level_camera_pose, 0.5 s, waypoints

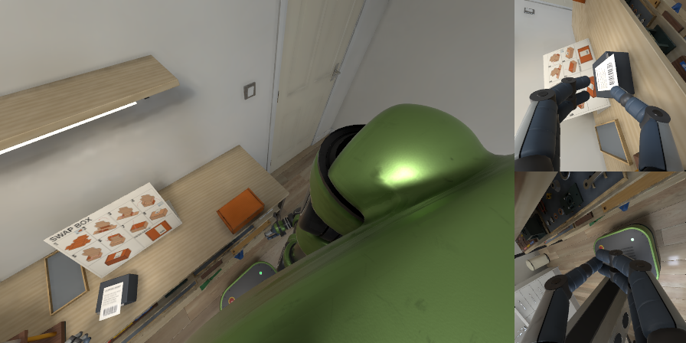R 63 1005 250, -50 85 -18, 80 53 29, 0, tips 0 -6 144, 12 3 146, -12 3 146. L -617 840 -148, 24 41 88, -10 91 -39, 28, tips 0 23 145, 12 -22 147, -12 -22 146. Base. Camera 1778, 0 82 57, 100 0 0
R516751313450585482580553529000t500500500i500500500m500500500 L346710213524541588490591461028t500500500i500500500m500500500 B500500500

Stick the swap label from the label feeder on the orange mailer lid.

R516751312t500501500i500500499m500500499 L350723226525541588489591461028
